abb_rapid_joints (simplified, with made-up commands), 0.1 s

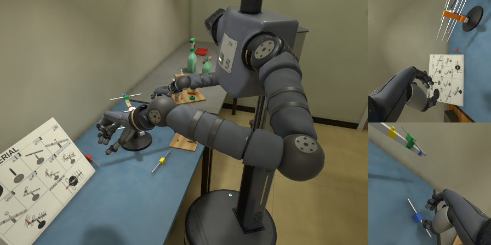R joints -36 14 10 124 -26 -54 55, 325 -413 77, 17 -22 -96, 73 -63 27, 27, tips 15 26 124, 23 67 125, 6 68 125, -10 40 66, -21 39 59. L joints 43 69 -45 117 67 -38 -39, 565 253 338, 66 9 -74, -29 94 -15, 27, tips 15 -25 124, 24 -68 125, 6 -68 125, -10 -40 66, -22 -39 60. Torso joints 832. Camera 493 863 792, -20 -81 -55, -97 24 0
T_ROB_R: MoveAbsJ [-36.5,14.1,10.0,123.7,-25.5,-53.6,54.9], v10, fine, tool0;
T_ROB_R: g_MoveTo 26.9;
T_ROB_R: Set_thumb [15.1,25.6,123.9];
T_ROB_R: Set_index [23.4,66.5,124.9];
T_ROB_R: Set_middle [6.4,68.5,124.7];
T_ROB_R: Set_ring [-9.7,40.3,65.7];
T_ROB_R: Set_little [-21.1,38.9,58.9];
T_ROB_L: MoveAbsJ [42.9,68.7,-45.0,117.3,67.5,-37.7,-39.2], v10, fine, tool0;
T_ROB_L: g_MoveTo 27.5;
T_ROB_L: Set_thumb [15.2,-25.4,124.4];
T_ROB_L: Set_index [24.0,-67.9,125.1];
T_ROB_L: Set_middle [6.3,-67.9,125.1];
T_ROB_L: Set_ring [-9.9,-40.3,66.1];
T_ROB_L: Set_little [-21.7,-38.9,59.6];
Set_torso [831.6];

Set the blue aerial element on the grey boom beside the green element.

T_ROB_R: MoveAbsJ [-34.9,11.9,12.7,123.7,-21.4,-55.9,57.5], v150, fine, tool0;
T_ROB_R: g_MoveTo 20.7;
T_ROB_R: Set_thumb [15.2,27.7,123.7];
T_ROB_R: Set_index [23.8,65.3,124.8];
T_ROB_R: Set_middle [6.4,66.4,124.6];
T_ROB_R: Set_ring [-9.7,39.8,66.3];
T_ROB_R: Set_little [-20.6,38.8,59.3];
T_ROB_L: g_MoveTo 27.7;
T_ROB_L: Set_thumb [15.3,-25.5,124.4];
T_ROB_L: Set_index [24.4,-67.8,125.1];
T_ROB_L: Set_ring [-10.0,-40.3,65.5];
T_ROB_L: Set_little [-21.5,-38.9,59.7];
